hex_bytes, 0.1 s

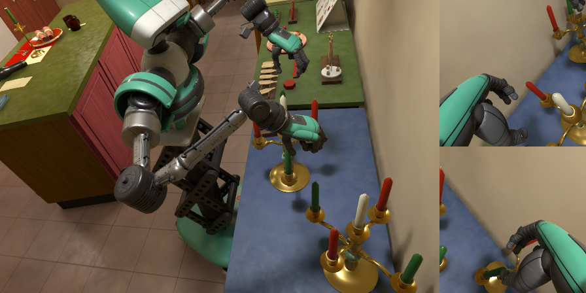R 87 597 544, 1 100 1, 99 -1 14, 35, tips 15 22 124, 24 72 125, 6 72 126, -10 40 66, -22 39 59. L 102 563 854, 0 100 0, -86 0 52, 50, tips 15 -14 124, 24 -79 126, 6 -79 125, -10 -40 66, -22 -39 59. Base. Camera 1022, -15 70 70, 98 22 0

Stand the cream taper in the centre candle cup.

800800800800800800A118008008008008008008008008008008008008008008006EE81280E8008008007AC800800800800800800800800800800800800800800800800800800
